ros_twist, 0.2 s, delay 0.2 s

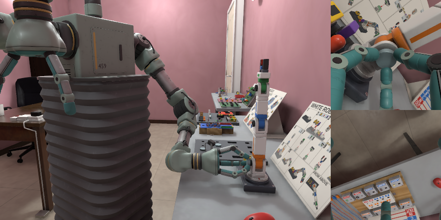R 329 -381 349, 0 0 -100, 49 87 0, 142, tips 0 -82 147, 71 41 147, -71 41 147. L 571 159 85, 92 40 4, -3 -2 100, 23, tips 0 21 145, 17 -9 144, -17 -9 144. Base. Camera 762 -602 413, -56 81 -18, 82 57 -2

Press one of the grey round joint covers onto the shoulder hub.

right_twist: {linear: {x: 0.000, y: 0.000, z: 0.000}, angular: {x: 0.00, y: 0.00, z: 0.00}}
right_gripper: {position: 0.142}
right_thumb: {thumb_x: 0.000, thumb_y: 0.000, thumb_z: 0.000}
right_index: {index_x: 0.000, index_y: 0.000, index_z: 0.000}
right_middle: {middle_x: 0.000, middle_y: 0.000, middle_z: 0.000}
left_twist: {linear: {x: 0.000, y: 0.000, z: 0.000}, angular: {x: 0.00, y: 0.00, z: 0.00}}
left_gripper: {position: 0.031}
left_thumb: {thumb_x: 0.000, thumb_y: 0.008, thumb_z: 0.002}
left_index: {index_x: 0.012, index_y: -0.006, index_z: 0.002}
left_middle: {middle_x: -0.014, middle_y: -0.004, middle_z: 0.002}
cmd_vel: {linear: {x: 0.000, y: 0.000}, angular: {z: 0.00}}
